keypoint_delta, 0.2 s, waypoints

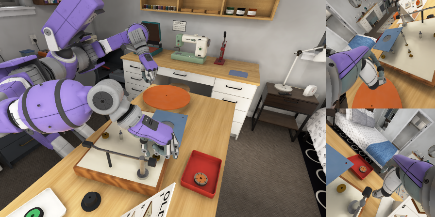R 7 376 321, 12 99 -4, 98 -12 -15, 43, tips 15 7 124, 15 86 126, 6 44 74, -10 40 66. L -61 371 769, 0 100 0, -64 1 77, 4, tips 19 -33 106, 18 -59 108, 6 -45 63, -10 -43 56. Base. Camera 1423, 2 56 83, 100 -3 0

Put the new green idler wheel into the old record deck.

R449500484489499498499501511t500500501i500500500m500500499r500500500 L500500500503500497497500504t501483490i504517490m500500500r500500500 B500500500
